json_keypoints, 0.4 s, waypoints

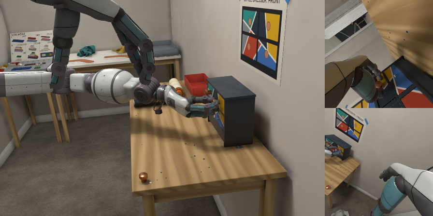R 687 -249 414, 0 0 -100, 100 0 0, 119, tips 21 -14 152, 30 130 154, 6 130 155. L 998 215 152, 100 1 -1, -1 99 11, 25, tips 22 -34 153, 34 -79 154, 8 -81 154. Base. Camera 749 -716 536, 7 92 -38, 99 -10 -7
{"right": {"points": [686.9, -248.9, 534.3, 617.3, -248.8, 414.3, 756.3, -248.8, 414.3], "thumb": [21.3, -13.6, 151.9], "index": [29.9, 129.6, 153.6], "middle": [5.8, 130.2, 154.5]}, "left": {"points": [877.6, 213.9, 153.0, 997.3, 237.9, 154.4, 997.8, 192.8, 149.2], "thumb": [22.0, -34.4, 152.8], "index": [33.8, -79.3, 153.9], "middle": [8.2, -81.1, 153.9]}, "base": [0.0, 0.0, 0.000]}

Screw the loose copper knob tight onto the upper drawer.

{"right": {"points": [687.1, -249.6, 534.6, 617.4, -249.6, 414.7, 756.4, -249.7, 414.5], "thumb": [21.2, -13.5, 151.9]}, "left": {"points": [877.2, 213.7, 150.3, 997.0, 237.6, 143.0, 997.4, 192.6, 159.5], "thumb": [21.9, -34.3, 153.0], "index": [33.8, -81.3, 153.9], "middle": [8.2, -82.1, 153.9]}, "base": [0.0, 0.1, 0.001]}
